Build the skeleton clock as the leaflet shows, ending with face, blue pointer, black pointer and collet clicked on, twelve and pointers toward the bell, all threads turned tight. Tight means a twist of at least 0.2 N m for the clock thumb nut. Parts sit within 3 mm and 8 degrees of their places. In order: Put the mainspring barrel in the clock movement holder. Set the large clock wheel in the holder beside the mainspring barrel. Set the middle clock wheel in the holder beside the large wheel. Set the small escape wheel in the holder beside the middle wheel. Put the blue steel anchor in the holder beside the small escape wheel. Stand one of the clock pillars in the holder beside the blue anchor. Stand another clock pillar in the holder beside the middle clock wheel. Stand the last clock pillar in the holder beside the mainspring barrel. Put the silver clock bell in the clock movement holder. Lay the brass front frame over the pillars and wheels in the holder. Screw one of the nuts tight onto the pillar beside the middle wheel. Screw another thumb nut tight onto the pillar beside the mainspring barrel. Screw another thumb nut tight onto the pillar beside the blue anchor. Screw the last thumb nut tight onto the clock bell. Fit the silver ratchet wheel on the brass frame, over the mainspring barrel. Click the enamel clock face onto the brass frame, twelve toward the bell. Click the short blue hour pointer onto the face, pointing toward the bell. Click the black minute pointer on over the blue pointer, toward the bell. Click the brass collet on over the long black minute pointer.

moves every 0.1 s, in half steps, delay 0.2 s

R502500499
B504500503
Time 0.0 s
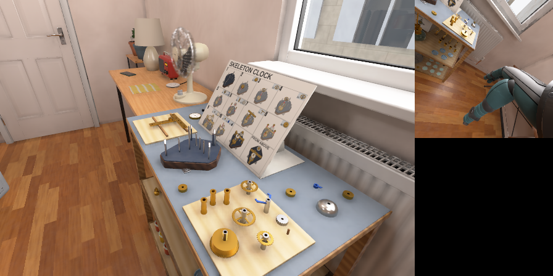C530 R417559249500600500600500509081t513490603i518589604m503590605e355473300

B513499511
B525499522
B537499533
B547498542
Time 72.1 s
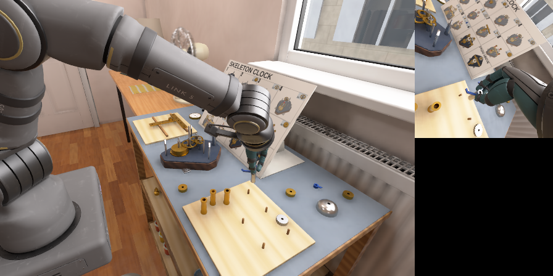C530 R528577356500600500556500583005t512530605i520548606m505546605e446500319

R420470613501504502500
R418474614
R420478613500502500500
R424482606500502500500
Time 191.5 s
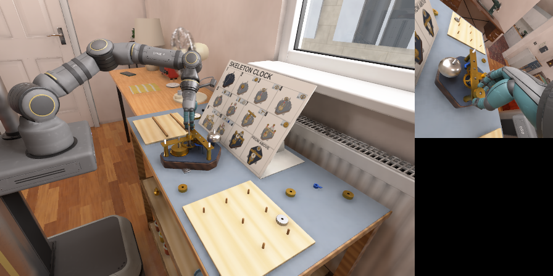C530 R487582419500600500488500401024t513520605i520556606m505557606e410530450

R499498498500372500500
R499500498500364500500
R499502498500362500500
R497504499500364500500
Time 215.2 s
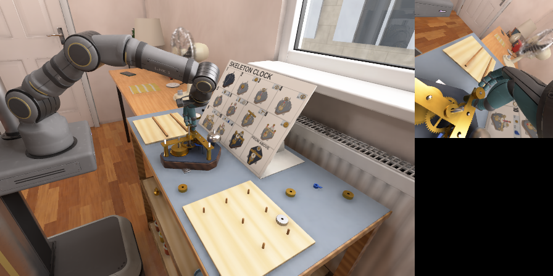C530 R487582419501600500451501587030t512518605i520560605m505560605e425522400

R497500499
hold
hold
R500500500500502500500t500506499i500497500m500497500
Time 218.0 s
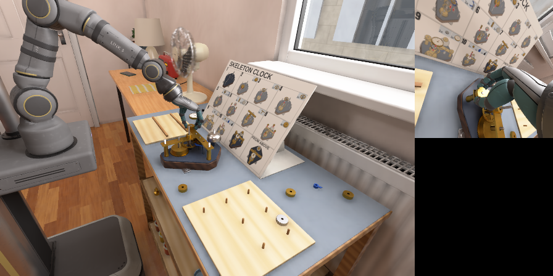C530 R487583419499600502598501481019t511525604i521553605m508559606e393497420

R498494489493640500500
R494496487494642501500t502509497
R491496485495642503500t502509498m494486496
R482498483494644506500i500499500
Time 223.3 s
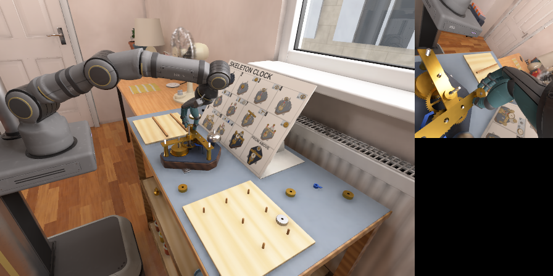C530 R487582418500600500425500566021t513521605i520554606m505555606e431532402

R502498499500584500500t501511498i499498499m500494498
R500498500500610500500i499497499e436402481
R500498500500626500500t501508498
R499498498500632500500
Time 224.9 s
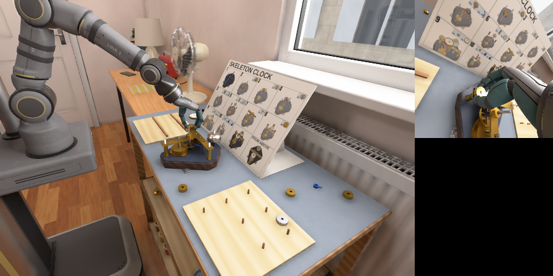C530 R486582419499600501600501501018t514525604i520555606m505555606e393496413

R501496497494570499500t499510497i499493498m500493498
R501496497494538499500
hold
hold
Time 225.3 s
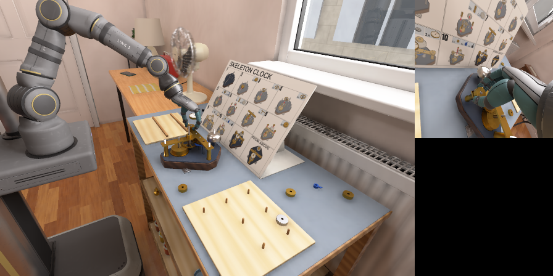C530 R487582419500600502589501454018t514524605i521554606m505555606e392500431

hold
Ri498495498
R498498497498498501500t500505499i499497499m500496499
R498498497498496501500t500499500i501500500m500501500
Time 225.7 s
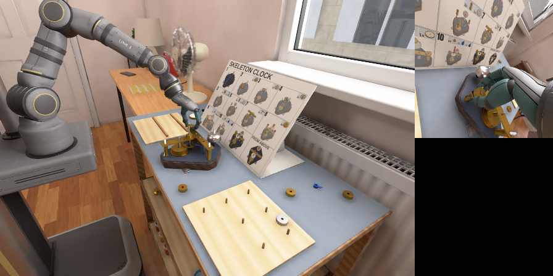C530 R487582419500600501587500451018t513524605i521554605m506555606e392502434

R498498497498494501500i501501500
R501500497497490502500t500498500i500501500m500502500
R501500497497472502500t500498500i499502500m500502500
R502502499498450501500t500496500i499503500m500503500
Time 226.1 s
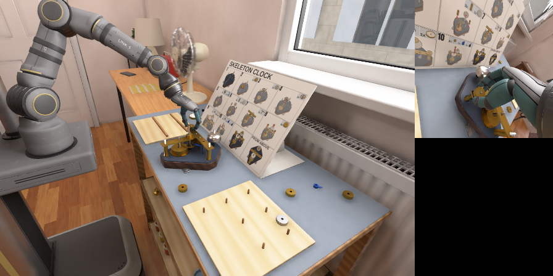C530 R486582419500600501588500452021t514522605i522556606m506557606e391501433

R499502498501430502500t499496500i499505500m500504500
R500500500500420500500t499498500m500503500
R500498500500414500500i500502500m500504500
R503496501500410500500m500504500e515492413
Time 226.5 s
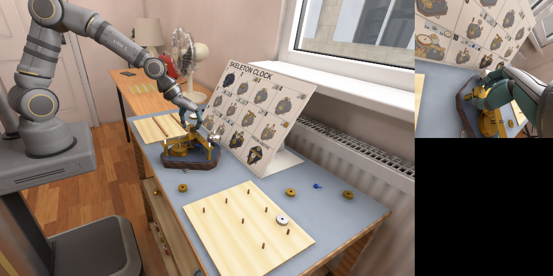C530 R486583418499600500598501478027t513519605i520559606m505558605e392498425

R502496499502406499500
R504496502503400498500
R504496502503388498500
R504496502503376498500m500499501
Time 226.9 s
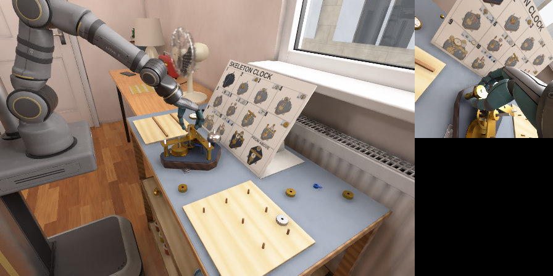C530 R486583418498600499596502528030t513518605i521561606m505561605e394496410

R504496502504366500500
R503498501504362500500m500499500
R502500499503362501500
R501502497503362501500
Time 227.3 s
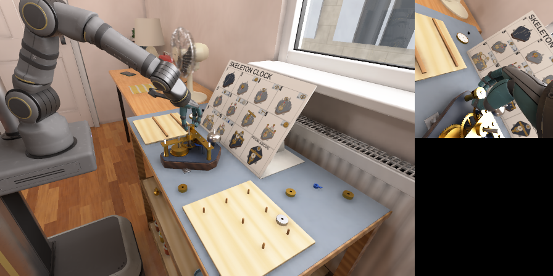C530 R487582419500600498555501583030t513518605i521561606m505561606e403500402

R501502497501364502500
R499502498501364502500
R499502498499364503500
R499502498499374503500
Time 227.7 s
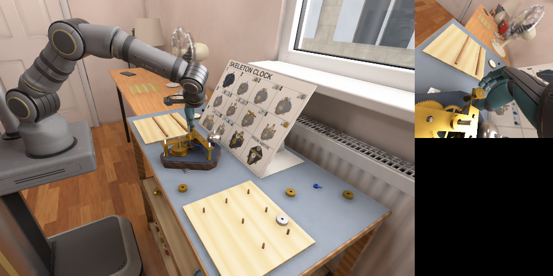C530 R487582419501600500480501598029t513519605i521561606m505560605e418512398

R499502498499412503500
hold
hold
hold
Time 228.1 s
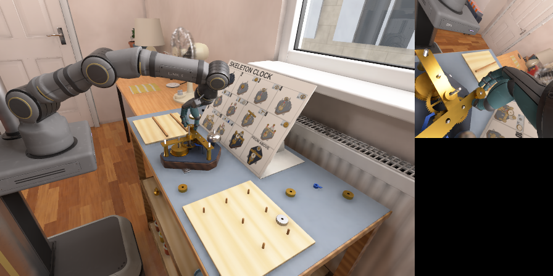C530 R487582418500600500425500566029t513519605i521561606m505560605e430530401

hold
Rt500501500i499498500m500499500
R500498500500502500500t500506500i499494500m500495500
R500498500500504500500i500494500
R500498500500506500500t500505500i500494500m500495500
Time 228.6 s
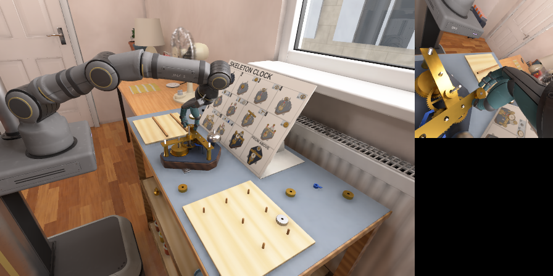C530 R487582418500600500423500564028t513519605i520560606m505560605e431533402

R500500500500506500500t500500499i500493500
R500500500500506500500t500501500i500497500m500499500
R500500500500510500500t500506499i499497499m500498499
R500500500500528500500t501511497i499497498m500496498
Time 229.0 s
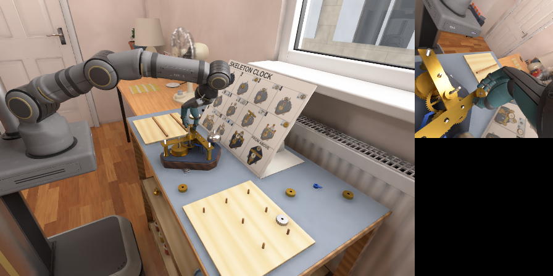C530 R487582418500600500425500566020t513522605i520554606m505556606e431532402

R500500500500550500500t501510497
R500500500500582500500t501510498i499495499m500495499
R500498500500608500500t501509498
R500498500500626500500i499495499
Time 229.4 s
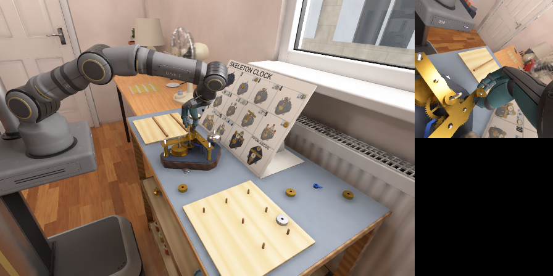C530 R487582418500600500438500578019t513524604i520554605m506556605e429528400

R500498500500634500500
R502500499500636500500t501511497i499494498m499495498
R501500497500636500500t501512497m499494498
R501500497500636500500t501513497
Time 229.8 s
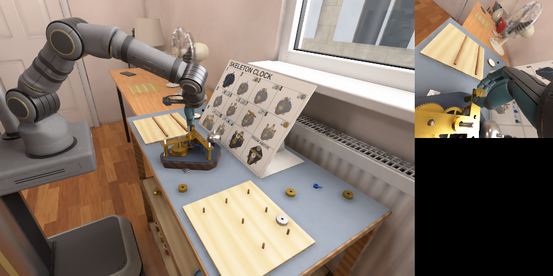C530 R487582419500600500503500600019t513523605i520553606m506555606e417512397

R501500497499634498500
R500500496499628498500
R500500496499622498500
R500500496499612498500
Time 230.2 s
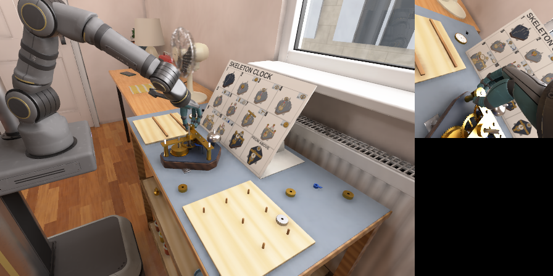C530 R487582419499600500572501569018t513524605i520554606m505556606e403500401

R501500497499602498500t500510497i499492498m500493497
R502500499499594498500
R502500499499594498500
R502500496497600499500e489526622
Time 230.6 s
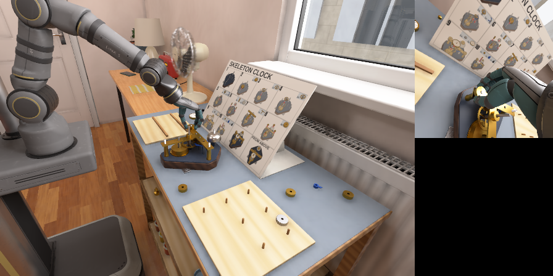C530 R486582419499600500599501513017t512526604i521555606m505556606e394496409

R502498496497598499500t504509498
R501496494496570498500
R501496494496540498500
Rt507510497i497491497
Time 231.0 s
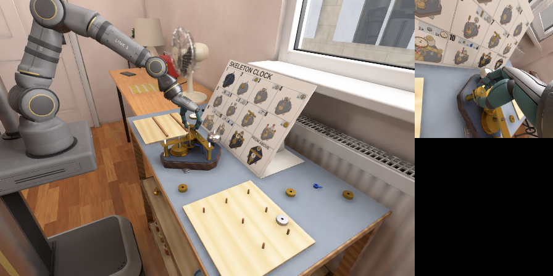C530 R486583419499600502592502460017t509525604i522555606m505556605e392498426

hold
hold
Rm500496499
R500498500498498501500t503505499i499496499m500498499
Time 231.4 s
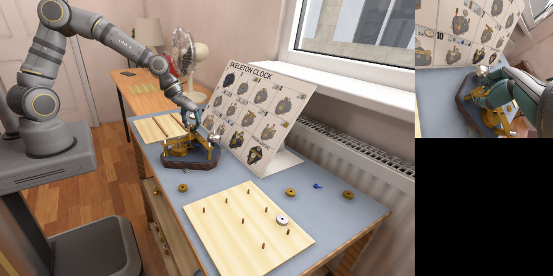C530 R487582418500600501587500450017t510524604i521554606m505554605e392501432

R501498502498496501500t499500500i501500500m500501500
R501498502500494500500t500499500i500501500m500501500
R501498502500494500500t500498500i500502500m500502500
R500498500500494500500t501498500i499502500m500502500
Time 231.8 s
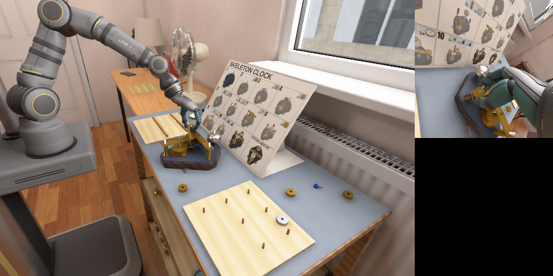C530 R487582418499600500588500452019t509523604i522555606m505555605e392501432

R500498500500492500500t501497500i500503500m500503500
R502500499500478500500t502496500i499505500m500504500
R502500499500466500500t502497500i499503499m500502500
R502500499500470500500t502498500m500501500
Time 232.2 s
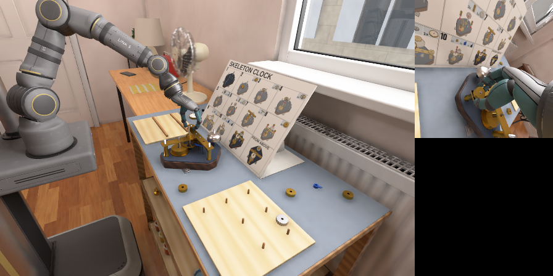C530 R487582419500600500590500455025t510521604i521558606m505558605e392500431

hold
Rt501500500
Rt501500500
hold
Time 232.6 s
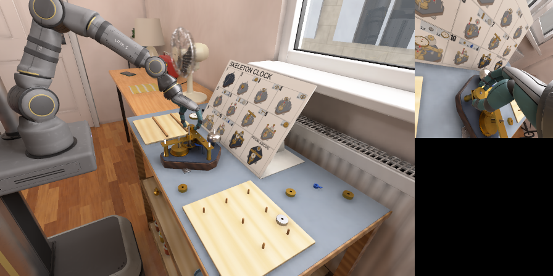C530 R487582419500600500595500469029t512518604i520560605m505560605e392498426

hold
Rt500505500i500496500m500495500
hold
Ri500496500m500495500
Rt500504500i500496500m500495500
Rt500499500i500496500m501500500
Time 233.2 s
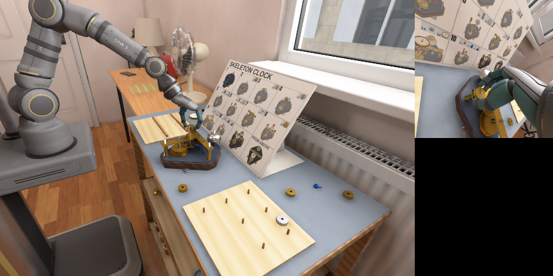C530 R487582419500600500595500469023t512521604i520558605m505556605e392498426

Rt500501500i500501500m500499500
Rt501511497i499496499m500495498
Rt502522492i498491497m499489495
Rt502521493
Rt503521493i499490497m499489496
Rm500489496
Ri499490497
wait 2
R500500500500532500500
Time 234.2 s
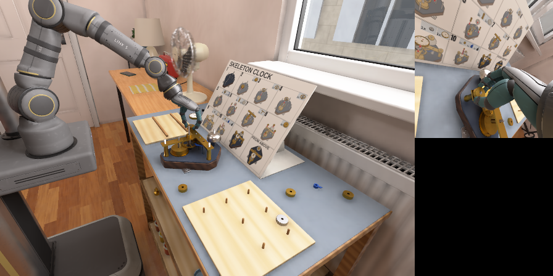C530 R487582419500600500595500469017t512524604i520554605m505554605e392498426

R502500499500564500500
R502500499500588500500
R502498499499592498500t505523491i498489496m499488494
R502498499499568498500t507526489i498488496m499486493
